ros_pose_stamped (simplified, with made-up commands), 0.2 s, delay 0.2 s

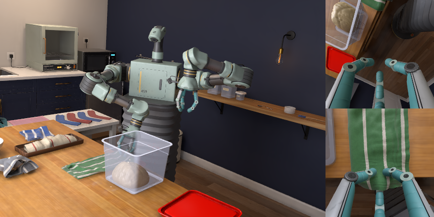R 424 -29 921, 32 -20 -93, -85 -50 -19, 17, tips 0 -17 146, 14 8 146, -14 8 146. L 423 247 1199, 7 -5 -100, -88 -48 -4, 30, tips 0 23 146, 20 -12 147, -20 -11 147. Base. Camera 1901 460 1579, -95 -20 -25, -23 97 9
right_pose: {position: {x: 0.4243, y: -0.0289, z: 0.9208}, orientation: {x: 0.844, y: -0.501, z: 0.192, w: 0.003}}
right_gripper: {position: 0.0172}
right_thumb: {thumb_x: 0.0000, thumb_y: -0.0169, thumb_z: 0.1463}
right_index: {index_x: 0.0140, index_y: 0.0082, index_z: 0.1459}
right_middle: {middle_x: -0.0145, middle_y: 0.0082, middle_z: 0.1459}
left_pose: {position: {x: 0.4231, y: 0.2468, z: 1.1986}, orientation: {x: 0.858, y: -0.511, z: 0.043, w: 0.002}}
left_gripper: {position: 0.0302}
left_thumb: {thumb_x: 0.0000, thumb_y: 0.0230, thumb_z: 0.1465}
left_index: {index_x: 0.0201, index_y: -0.0116, index_z: 0.1467}
left_middle: {middle_x: -0.0202, middle_y: -0.0114, middle_z: 0.1466}
base: {forward: 0.0000, left: 0.0000, turn_left: 0.000}

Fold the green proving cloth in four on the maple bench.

right_pose: {position: {x: 0.4212, y: -0.0270, z: 0.9201}, orientation: {x: 0.847, y: -0.503, z: 0.175, w: 0.004}}
right_gripper: {position: 0.0000}
right_thumb: {thumb_x: 0.0000, thumb_y: -0.0036, thumb_z: 0.1406}
right_index: {index_x: -0.0024, index_y: -0.0016, index_z: 0.1373}
right_middle: {middle_x: 0.0010, middle_y: -0.0010, middle_z: 0.1373}
left_thumb: {thumb_x: 0.0000, thumb_y: 0.0227, thumb_z: 0.1465}
left_index: {index_x: 0.0198, index_y: -0.0113, index_z: 0.1467}
left_middle: {middle_x: -0.0203, middle_y: -0.0113, middle_z: 0.1466}
base: {forward: -0.0002, left: 0.0001, turn_left: 0.000}
